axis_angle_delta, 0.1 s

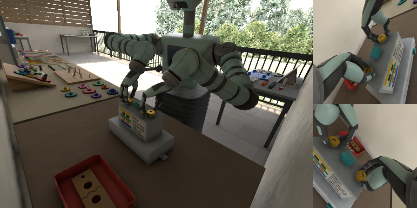R 567 22 932, 0 0 -100, 100 -2 0, 18, tips 4 26 102, 22 58 105, 4 54 104. L 586 146 933, 0 -1 -100, -78 63 -1, 18, tips 25 -26 103, 20 -58 106, 3 -54 105. Base. Camera 947 409 1185, -74 -50 -44, -59 81 7

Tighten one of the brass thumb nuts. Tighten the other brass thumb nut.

right position: 0.0 0.2 0.3; rotation: -0.12 -0.11 -0.99 3.0; gripper: 1.8; thumb: 0.1 0.1 0.0; index: 0.1 0.0 0.0; middle: 0.0 0.2 0.1
left position: 0.0 -0.1 0.2; rotation: -0.01 0.01 -1.00 3.0; gripper: 1.8; thumb: -0.4 0.0 0.0; index: 0.0 0.2 -0.1; middle: 0.0 -0.1 0.0
base: 0.0 0.0 0.0
